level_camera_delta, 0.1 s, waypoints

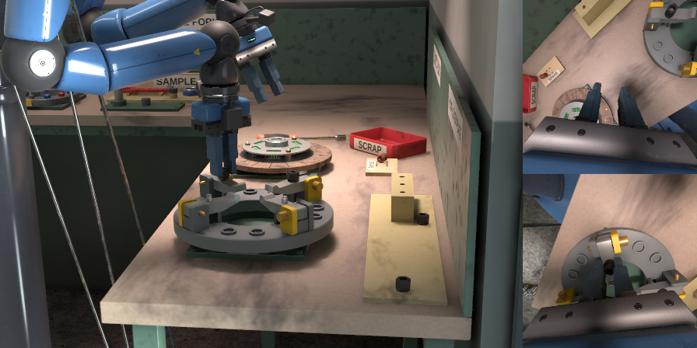R -78 402 1443, 0 100 0, 83 0 56, 18. L 8 304 1633, 40 91 -15, -80 27 -53, 30. Base. Camera 511, -1 28 96, 100 2 0

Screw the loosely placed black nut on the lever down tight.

R501500499500582500482 L500500500 B500500500
